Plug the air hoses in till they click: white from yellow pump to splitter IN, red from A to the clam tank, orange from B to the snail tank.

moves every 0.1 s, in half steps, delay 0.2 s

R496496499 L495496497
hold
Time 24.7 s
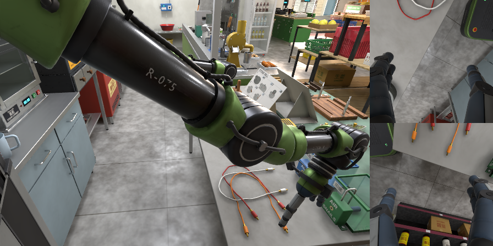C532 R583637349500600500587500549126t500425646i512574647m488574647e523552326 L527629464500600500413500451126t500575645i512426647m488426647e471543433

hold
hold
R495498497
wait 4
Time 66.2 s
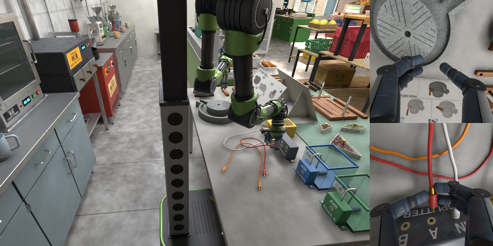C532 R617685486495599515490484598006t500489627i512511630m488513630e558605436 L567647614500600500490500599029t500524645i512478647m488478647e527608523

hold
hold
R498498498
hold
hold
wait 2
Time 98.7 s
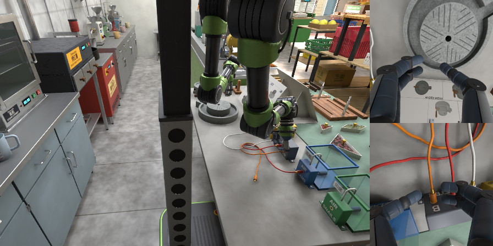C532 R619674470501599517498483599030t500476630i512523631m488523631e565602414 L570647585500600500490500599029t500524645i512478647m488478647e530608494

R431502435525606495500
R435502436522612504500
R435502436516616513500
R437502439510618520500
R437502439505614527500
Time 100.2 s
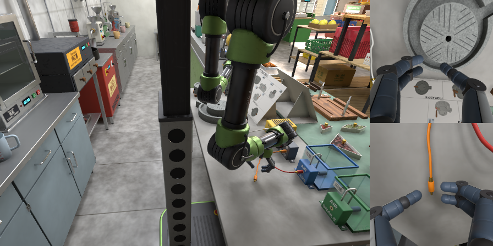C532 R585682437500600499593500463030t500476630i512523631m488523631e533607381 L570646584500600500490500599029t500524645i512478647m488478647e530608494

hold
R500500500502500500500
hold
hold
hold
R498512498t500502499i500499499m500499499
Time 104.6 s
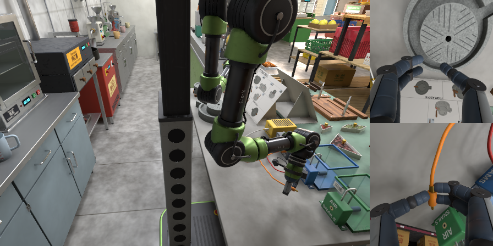C532 R609678402511599508559487580006t500489626i512511630m488513630e532607385 L570646584500600500490500599029t500524645i512478647m488478647e530608494

R575524421493406505500
R573534439496426501500
R563540461496452499500
R545534480
R526522493498488498500
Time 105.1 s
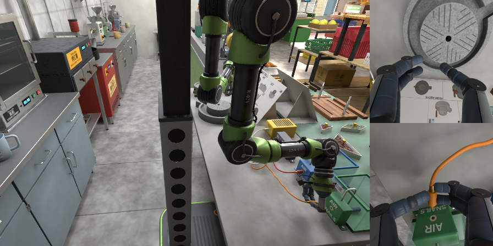C532 R623681386497600501502499600006t500489626i512511630m488513630e542608389 L570646584500600500490500599029t500524645i512478647m488478647e530608494

hold
hold
hold
R498500498500500500500
hold
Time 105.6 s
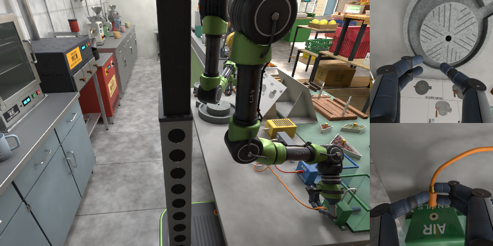C532 R629685384497600500491500600006t500489626i512511630m488513630e546608389 L570647584500600500490500599029t500524645i512478647m488478647e530608494

hold
R515498499500492498500
R527498499501484496500
R531498500501484496500
R524498501
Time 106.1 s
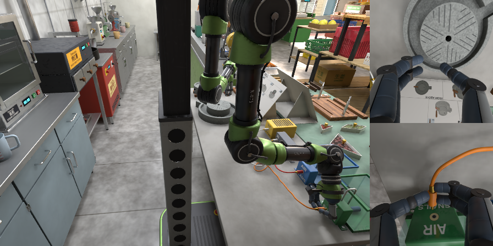C532 R630686383497600499490500600006t500489626i512511630m488513630e547608390 L570647584500600500490500599029t500524645i512478647m488478647e530608494

R518498500
R518498502
R520498500500498500500
R524498501500498502500
R530498502
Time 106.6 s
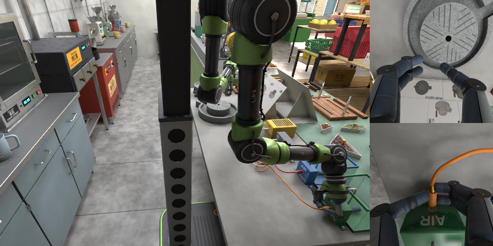C532 R635685384499600500484500599006t500489626i512512630m488513630e550608390 L570647584500600500490500599029t500524645i512478647m488478647e530608494

R532498502
R532496502
R526496501
R510498500
R498498498501500496500
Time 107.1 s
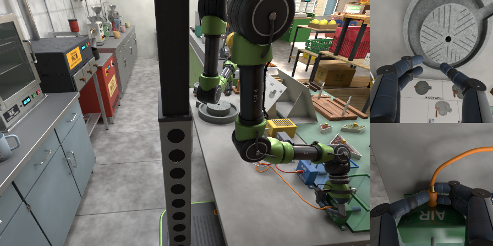C532 R637686384497600499483500599006t500489625i512512630m488513630e554607391 L569646584500600500490500599029t500524645i512478647m488478647e530608494

R496498497
hold
hold
R500498500
hold
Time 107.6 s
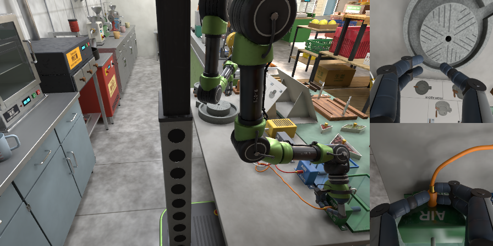C532 R637685384499600499483500598006t500489625i512512630m488513630e552608390 L570647584500600500490500599029t500524645i512478647m488478647e530608494

hold
Rt500513493i500487493m500486493
Rt500499503i500501501m500500501
Rt500482509i500519507m500518507
Rt500475510i500524507m500523507
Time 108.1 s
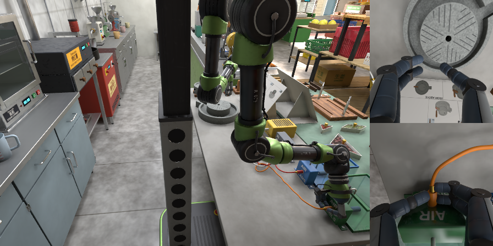C532 R637685384498600499483500599006t500489626i512512630m488513631e552607390 L570646584500600500490500599029t500524645i512478647m488478647e530608494

Rt500471509i500527506m500526506
Rt500483505i500515503m500514503
Rt500493502i500506501m500506501
hold
R496488499t500501500i500499500
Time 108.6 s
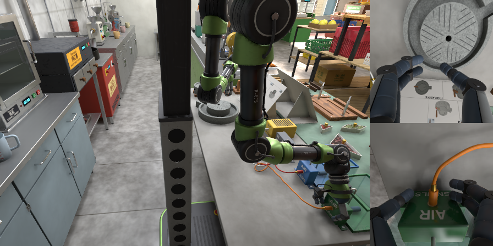C532 R637685384498600499483500599061t500460638i512539639m488538639e552607390 L570646584500600500490500599029t500524645i512478647m488478647e530608494

R494468499
R476442495
R451416490m500499500
R429392486
R425368485
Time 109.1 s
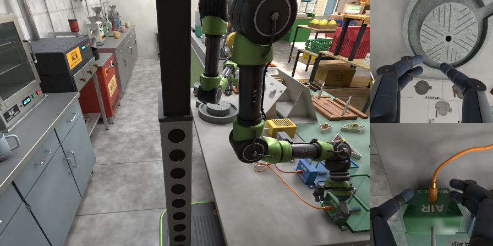C532 R636680384499600499483500598060t500461638i512538639m488539639e550608390 L570647584500600500490500599029t500524645i512478647m488478647e530608494

R417372486
R402400483
R396440481
R405470483
R431486488
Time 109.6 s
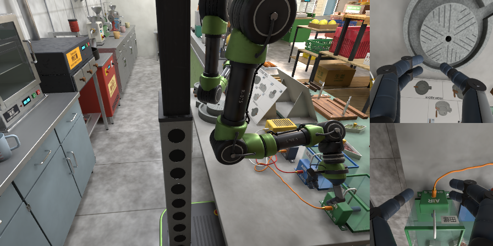C532 R620658381499600500483500599060t500461638i512538639m488538639e534607388 L570647584500600500490500599029t500524645i512478647m488478647e530608494

R461496492
hold
hold
hold
hold
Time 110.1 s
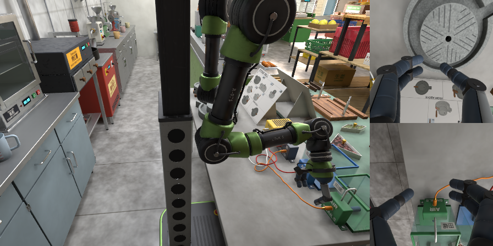C532 R609655379499600500483500599060t500461638i512538639m488538639e521605386 L570646584500600500490500599029t500524645i512478647m488478647e530608494

hold
hold
hold
hold
hold
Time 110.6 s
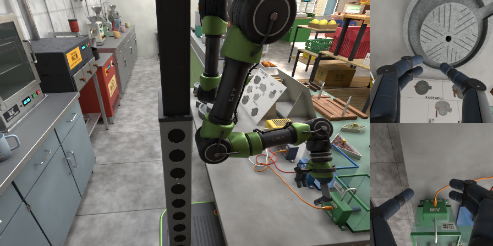C532 R609655379498600499483500599060t500461638i512538639m488538639e521605387 L570646584500600500490500599029t500524645i512478647m488478647e530608494

hold
hold
hold
hold
hold
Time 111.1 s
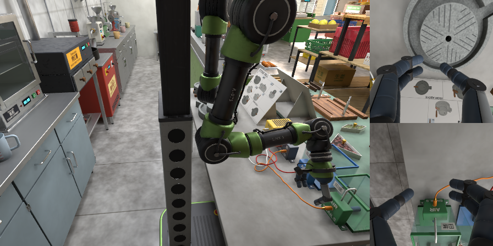C532 R609655379498600499483500599060t500461638i512538639m488538639e521605387 L570646584500600500490500599029t500524645i512478647m488478647e530608494

done
